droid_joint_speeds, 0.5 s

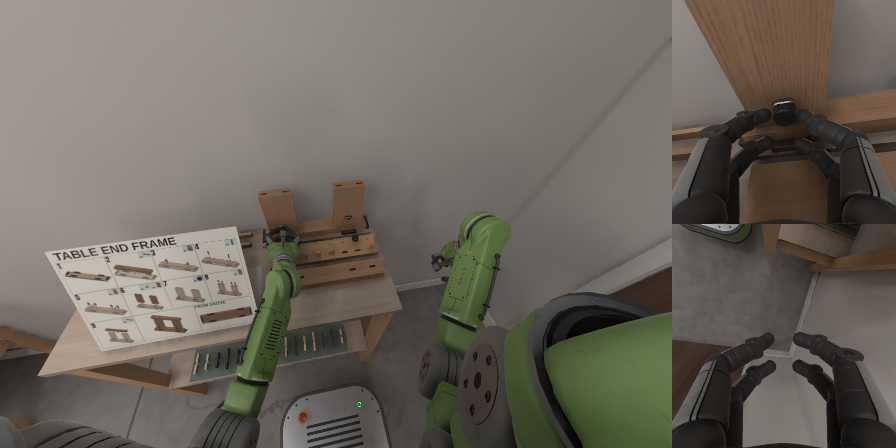R joints 35 -29 73 75 127 139 77, 401 -421 914, 14 -10 -99, 96 25 11, 20, tips 19 -18 147, 18 18 146, -18 18 147, -18 -18 147. L joints -22 -22 41 82 130 46 -75, 627 85 926, 94 5 -35, -3 -98 -20, 28, tips 18 22 147, 18 -22 146, -18 -20 146, -18 20 146. Torso joints 706. Base. Camera 109 -15 1550, 65 -11 -75, -17 -98 0

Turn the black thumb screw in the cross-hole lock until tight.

[0.00, 0.00, 0.00, 0.00, 0.00, 0.00, 0.00, 0.84, 0.000, 0.000, 0.000, 0.000, 0.000, 0.000, 0.000, 0.000, 0.000, 0.000, 0.000, 0.000, 0.20, 0.02, -0.26, 0.10, 0.84, -0.73, 1.01, 0.77, 0.000, 0.000, 0.000, 0.000, 0.000, 0.000, 0.000, -0.002, 0.002, 0.000, 0.002, 0.001, 0.000, 0.000, 0.000, 0.000]
